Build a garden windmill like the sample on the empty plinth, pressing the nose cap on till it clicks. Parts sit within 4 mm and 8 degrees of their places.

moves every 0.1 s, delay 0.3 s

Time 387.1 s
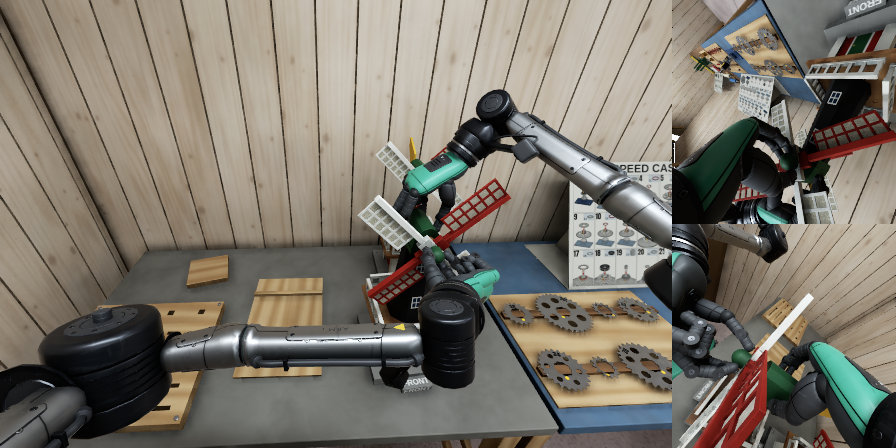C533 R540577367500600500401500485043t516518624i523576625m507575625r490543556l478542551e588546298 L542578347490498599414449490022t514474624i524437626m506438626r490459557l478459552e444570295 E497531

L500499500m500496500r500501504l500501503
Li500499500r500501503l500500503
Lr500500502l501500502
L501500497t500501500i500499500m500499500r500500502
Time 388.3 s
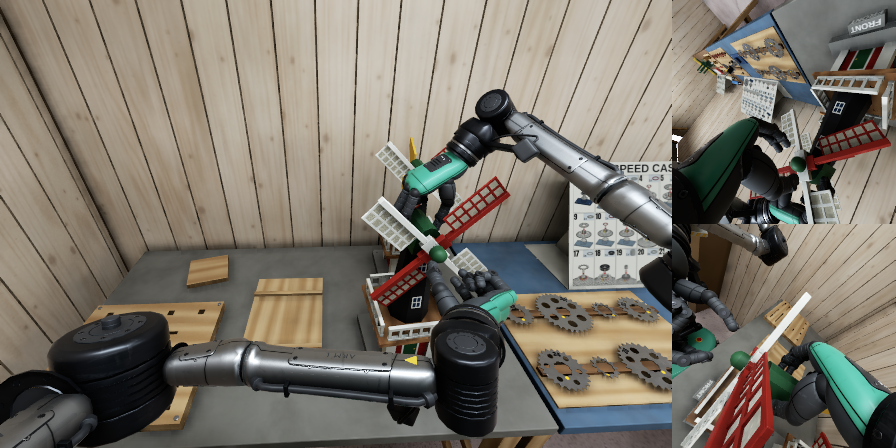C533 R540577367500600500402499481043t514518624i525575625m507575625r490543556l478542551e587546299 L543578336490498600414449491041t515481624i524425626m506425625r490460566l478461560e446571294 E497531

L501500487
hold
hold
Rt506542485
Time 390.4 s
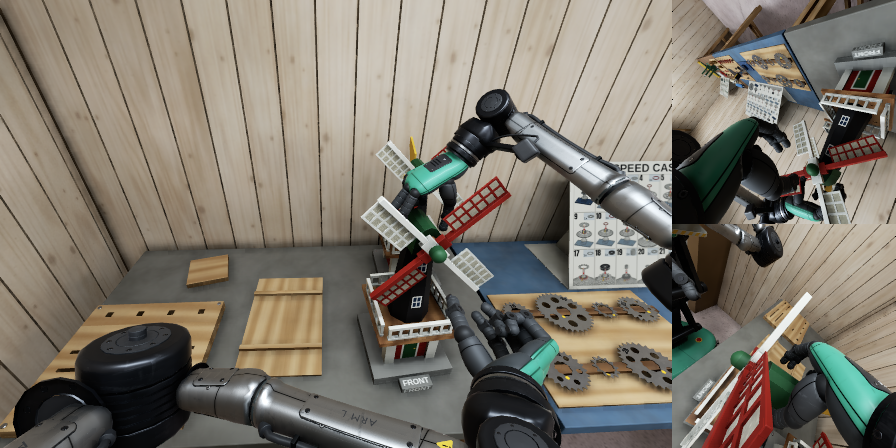C533 R540577367500600500401500483074t515503624i524591626m507591626r490541561l478540555e588546298 L545578320490498599414449491041t515481624i524425626m506425625r490460566l478460560e451574292 E497531

R500475500r500500501l500500501
R499467500
R499464499
R500462499e493477504
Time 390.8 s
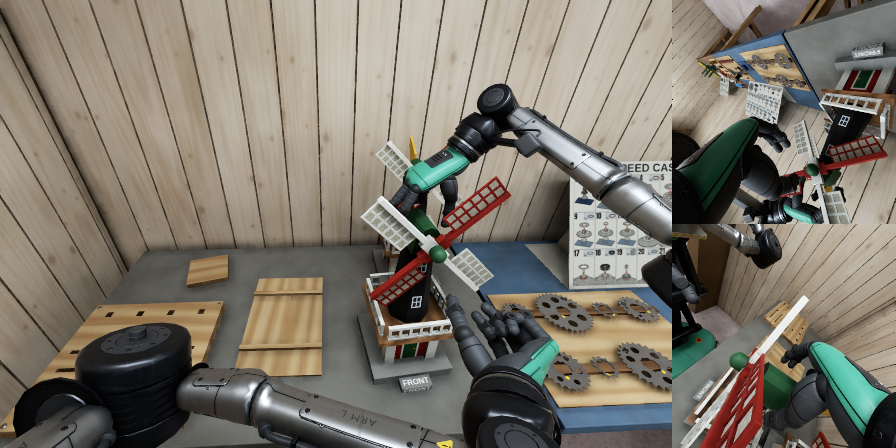C533 R540574367500600500401499483079t515500624i524593626m506594626r490540566l479539559e588546298 L544578320490498599414449491041t515481624i524425626m506425625r490460566l478460560e451574292 E497531

R500463500
R500467500
R500474499
R500485500
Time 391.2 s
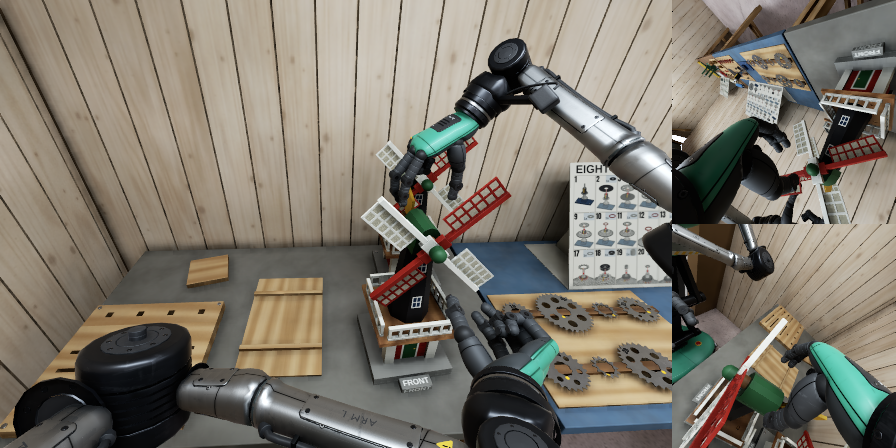C533 R540561367499600500401499483080t515500624i524594626m506595626r490540566l478539560e585538300 L545578320490498599414449490041t515481624i524425626m506425625r490460566l478460560e451574292 E497531

hold
R500500500
hold
hold
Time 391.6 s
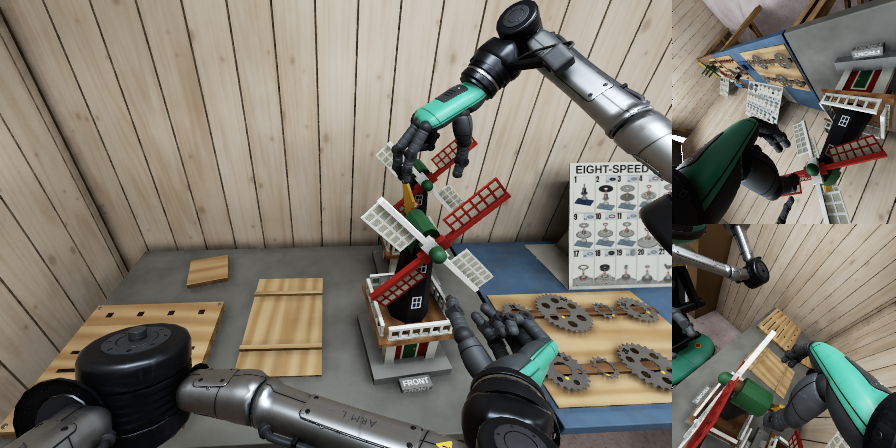C533 R540550367500600500401499483080t515500624i524594626m506595626r490540566l478539560e582532301 L545579320490498599414449490041t515481624i524425626m506425625r490460566l478460560e451574292 E497531

hold
hold
hold
hold
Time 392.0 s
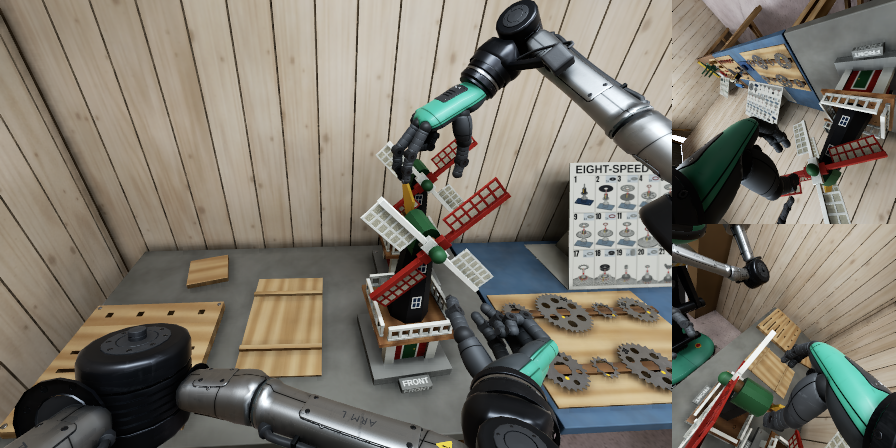C533 R539550367500600500401500483080t515500624i524594626m506595626r490540566l478539560e582532301 L545579320490498599414449491041t515481624i524425626m506425625r490460566l478460560e451574292 E497531

hold
hold
hold
hold
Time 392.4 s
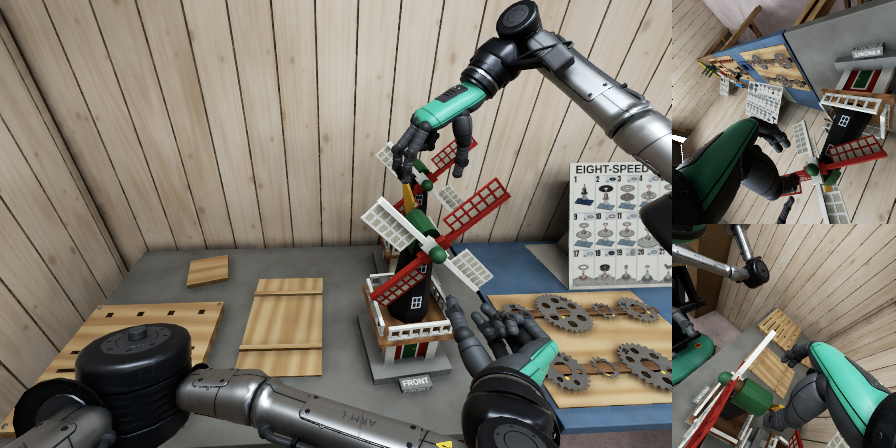C533 R539550367500600500401500483080t515500624i524594626m506595626r490540566l478539560e582532301 L545579320490498599414449491041t515481624i524425626m506425625r490460566l478460560e451574292 E497531

hold
hold
hold
hold
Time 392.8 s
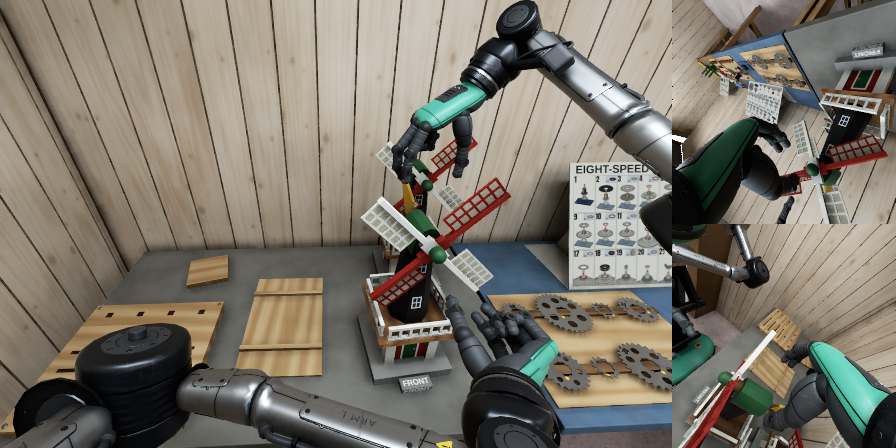C533 R539550367500600500401500483080t515500624i524594626m506595626r490540566l478539560e582532301 L545579320490498599414449491041t515481624i524425626m506425625r490460566l478460560e451574292 E497531

done
